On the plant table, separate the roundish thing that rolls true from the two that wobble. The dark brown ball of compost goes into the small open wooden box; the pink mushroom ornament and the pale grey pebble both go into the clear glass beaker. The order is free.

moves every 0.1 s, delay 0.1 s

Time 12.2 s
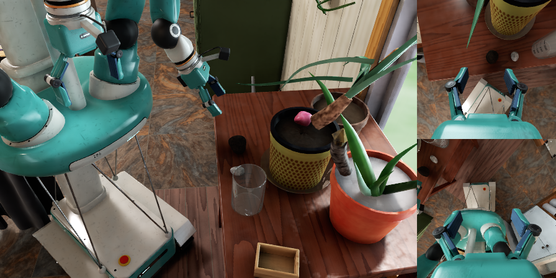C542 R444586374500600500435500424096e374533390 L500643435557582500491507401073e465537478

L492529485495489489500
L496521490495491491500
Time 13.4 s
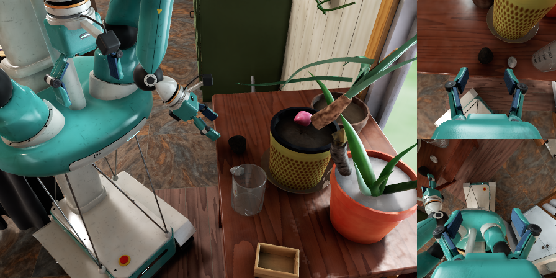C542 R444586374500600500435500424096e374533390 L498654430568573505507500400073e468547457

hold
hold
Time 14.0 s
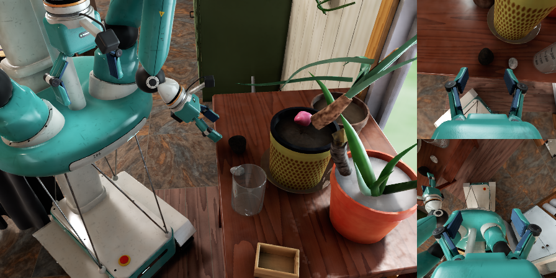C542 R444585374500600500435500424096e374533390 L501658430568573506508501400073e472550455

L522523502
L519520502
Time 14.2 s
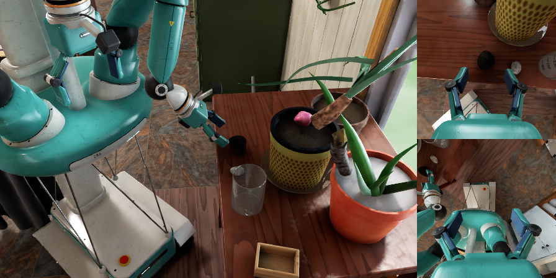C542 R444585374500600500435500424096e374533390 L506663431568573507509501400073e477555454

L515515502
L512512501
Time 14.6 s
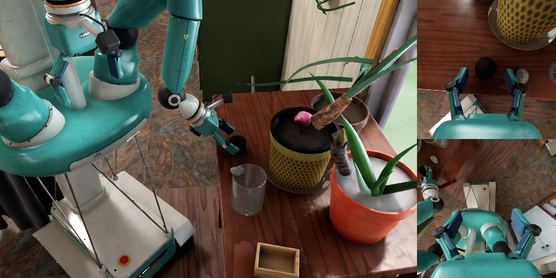C542 R444585374500600500435500424096e374533390 L512669431568573507509501400073e482560453

hold
hold
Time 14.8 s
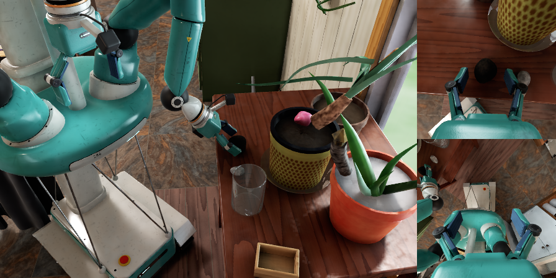C542 R444585374500600500435500424096e374533390 L513670431568573506509501400073e483561453

hold
L499499501500500500467
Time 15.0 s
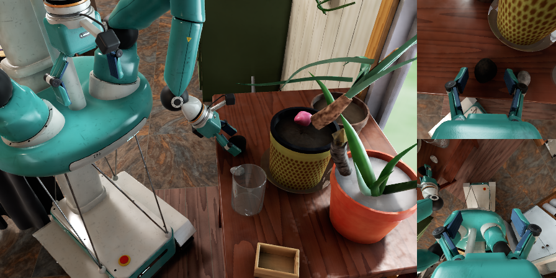C542 R444585374500600500435500424096e374533390 L513670431568573506509501400073e483561453

hold
hold
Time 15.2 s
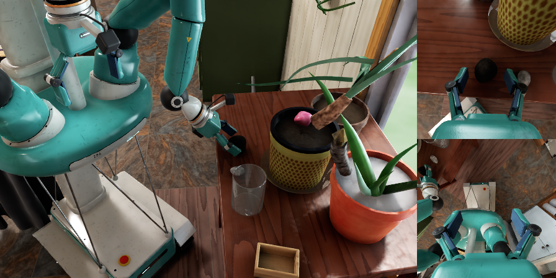C542 R444585374500600500435500424096e374533390 L513670431568573506509501400073e483561453

L500498500
hold
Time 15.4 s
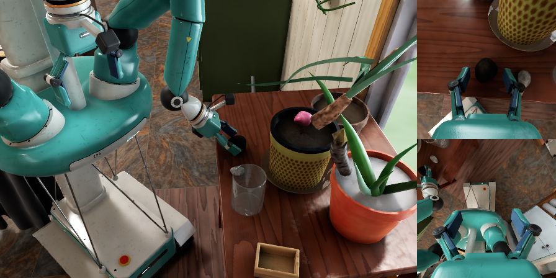C542 R444585374500600500435500424096e374533390 L513670431568573507509501400056e483561453

hold
hold
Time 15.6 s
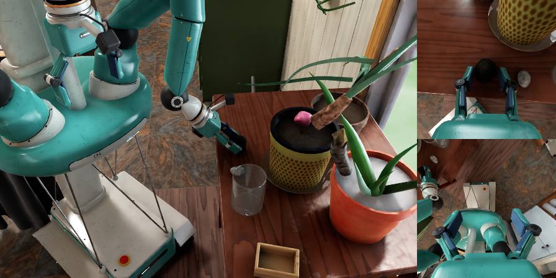C542 R444585374500600500435500424096e374533390 L513670431568573507509501400051e483561453

hold
L499493498
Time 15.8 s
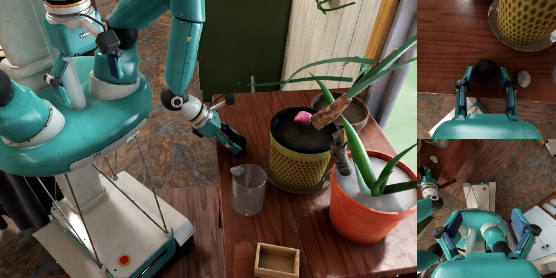C542 R444585374500600500435500424096e374533390 L513670431568573507509501400051e483561453

L499482494499501499500
L500471486498503499500
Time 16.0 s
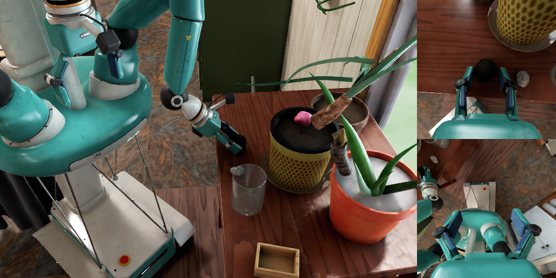C542 R444585374500600500435500424096e374533390 L512665429569572505508500400051e481558454

L502463478498504499500
L505459469498504499500
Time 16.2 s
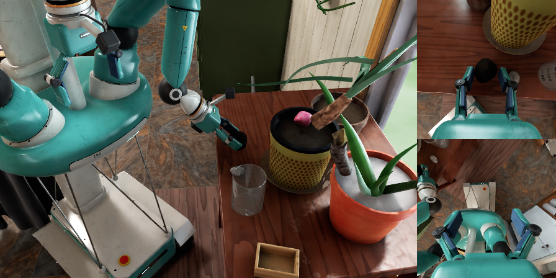C542 R444585374500600500435500424096e374533390 L513659426569572503505498400051e477553457

L506459463498503499500
L507461459498503499500
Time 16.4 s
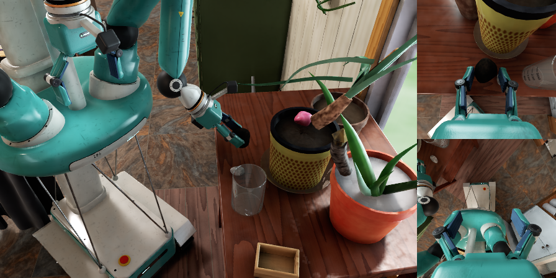C542 R444585374500600500435500424096e374533390 L514651418570572500503497400051e473549458

L508464457498503499500
L510468455497504499500
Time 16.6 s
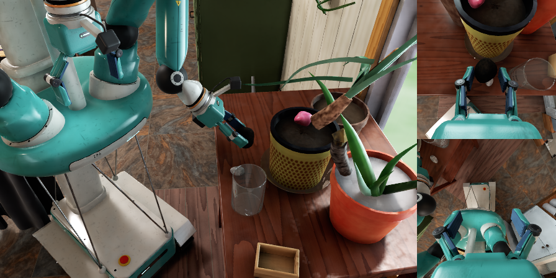C542 R444585374500600500435500424096e374533390 L516643408570572498501496400051e471548458

L510474452497504499500
L510479449498504499500
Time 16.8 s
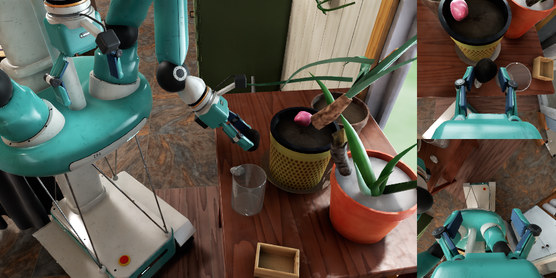C542 R444585374500600500435500424096e374533390 L518638398570571494498494400051e469548455

L510485447498504499500
L510493446497504499500
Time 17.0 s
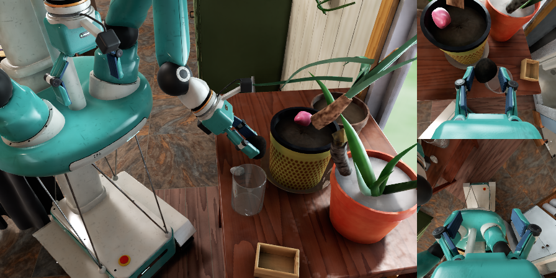C542 R444585374500600500435500424096e374533390 L520634387570571492496493400051e469552450

L511500446497504498500
L510507446497504498500
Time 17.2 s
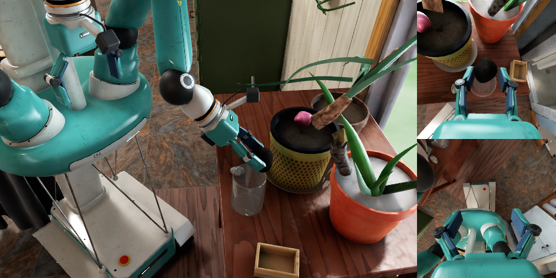C542 R444585374500600500435500424096e374533390 L522634375570570489493491401051e469557443

L510514447498504498500
L509520450497504498500
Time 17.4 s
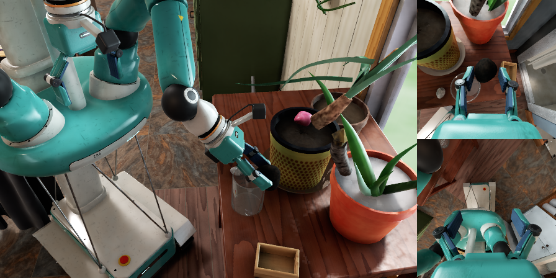C542 R444585374500600500435500424096e374533390 L524637364570570486491490401051e468565435

L509525452497505499500
L508527458497505499500
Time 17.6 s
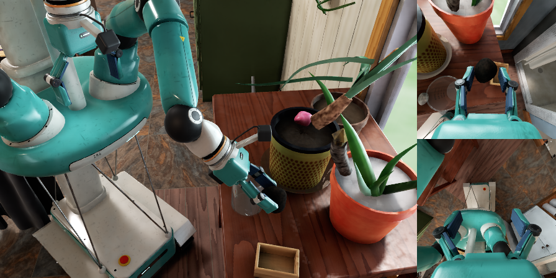C542 R444585374500600500435500424096e374533390 L526643353570569483487488401051e468575428

L507526466497504498500
L504522476497504498500
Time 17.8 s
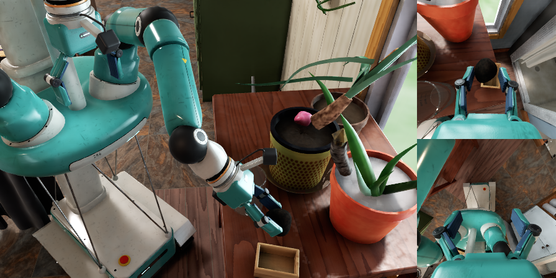C542 R444585374500600500435500424096e374533390 L528649345570568480485487402051e467585423

L502516485498503499500
L502510492498502499500
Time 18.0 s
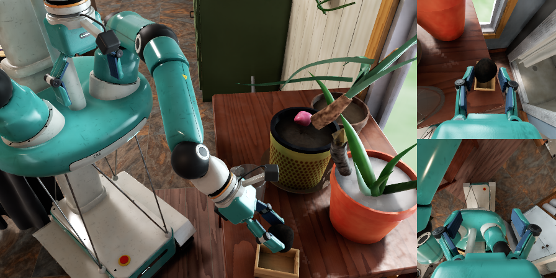C542 R444585374500600500435500424096e374533390 L528652342570568477482485403051e467591420

hold
R499499501
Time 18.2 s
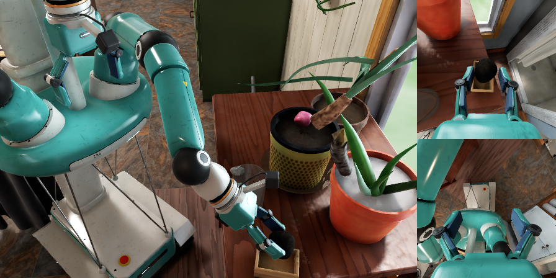C542 R444585374500600500435500424096e374533390 L529654341570567476481485403051e467592420

hold
hold
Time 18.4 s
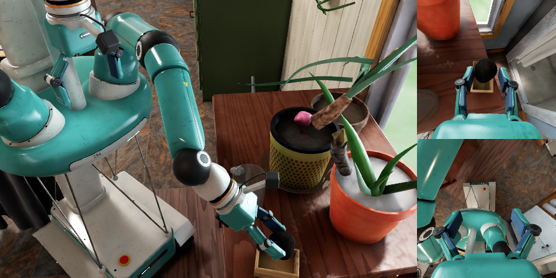C542 R444586374500600500435500424096e374533390 L529654341570567476481484403051e467592420

hold
L499507501501502500500
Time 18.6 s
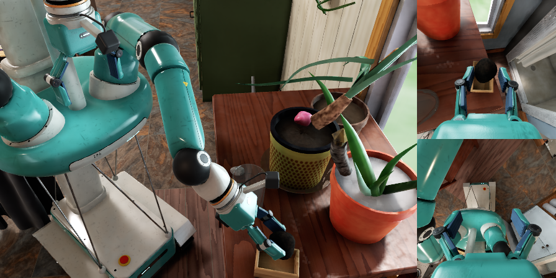C542 R444586374500600500435500424096e374533390 L529654341570567476481484403051e467592420

L498514501501503500500
L498516501
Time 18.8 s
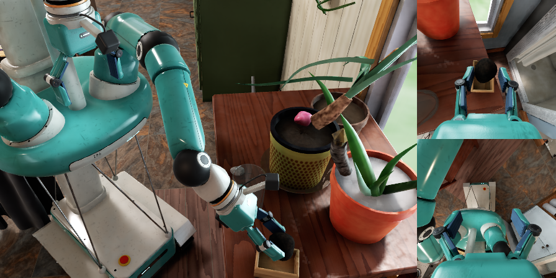C542 R444585374500600500435500424096e374533390 L528657341570567475479485403051e468593420

L499512501
L500506502
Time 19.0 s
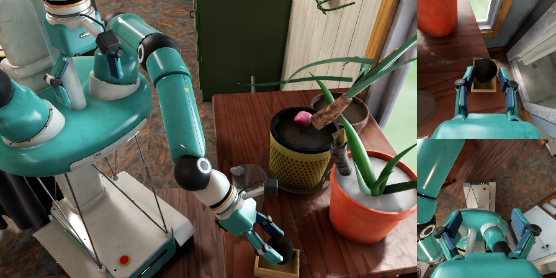C542 R444586374500600500435500424096e374533390 L528660341569567475479485403051e468594420

L500501504
L500498504501500500500
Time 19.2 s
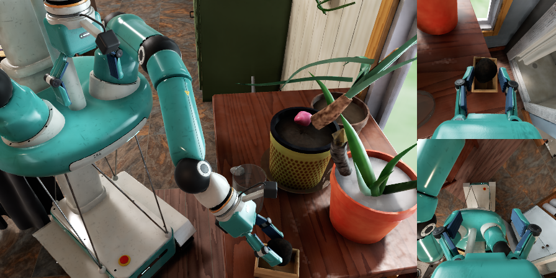C542 R444585374500600500435500424096e374533390 L528661342570567475479485403051e468594420

L500498503502500499500
L500499501505500498500
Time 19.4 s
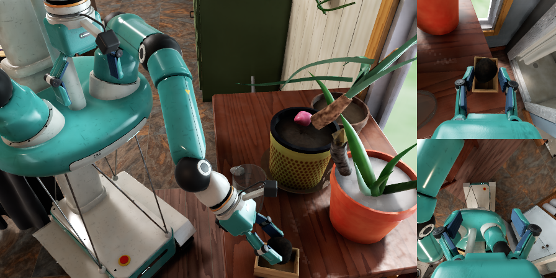C542 R444585374500600500435500424096e374533390 L529661342570567475479487403051e468594420

L500500499508500498500
L499501498509500498500
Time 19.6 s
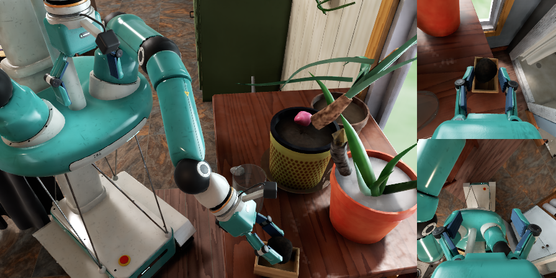C542 R444585374500600500435500424096e374533390 L529661342571568480478494403051e467597419

L499501499508500498500
L499503500505500499500
